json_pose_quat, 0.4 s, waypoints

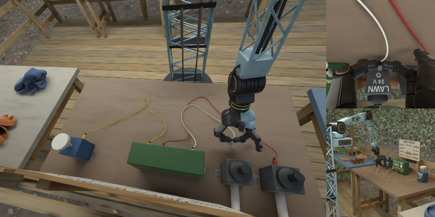R 750 225 53, 40 6 -91, -3 100 5, 6, tips 0 -17 159, 30 95 177, 0 13 161, -30 95 176. Camera 967 37 698, -48 -17 -86, -13 98 -13
{"arm": {"position": [0.750, 0.225, 0.053], "rotation": [0.207, -0.011, 0.978, 0.028], "gripper": 0.006, "thumb": [0.000, -0.017, 0.159], "index": [0.030, 0.095, 0.177], "middle": [0.000, 0.013, 0.161], "ring": [-0.030, 0.095, 0.176]}}

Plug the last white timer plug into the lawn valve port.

{"arm": {"position": [0.755, 0.227, 0.050], "rotation": [0.209, -0.012, 0.977, 0.027], "gripper": 0.000, "thumb": [0.000, 0.001, 0.147], "index": [0.030, 0.095, 0.176], "middle": [0.000, -0.014, 0.141]}}
